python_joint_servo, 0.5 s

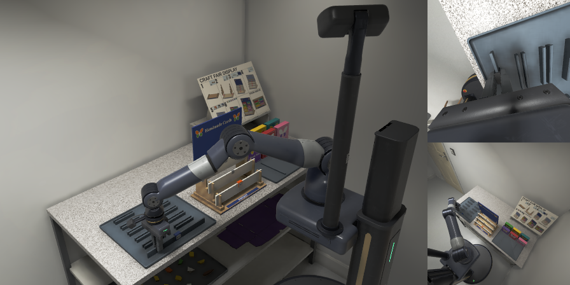R joints -59 77 36 0 67 -30, 389 558 830, 0 0 -100, 100 -1 0, 12. Torso joints 548. Base. Camera -543 1163 1821, 64 -62 -46, -70 -71 -2
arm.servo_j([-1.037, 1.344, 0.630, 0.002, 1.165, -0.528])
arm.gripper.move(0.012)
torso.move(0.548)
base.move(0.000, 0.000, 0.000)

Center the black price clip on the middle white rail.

arm.servo_j([-1.024, 1.201, 0.791, -0.023, 1.133, -0.531])
arm.gripper.move(0.000)
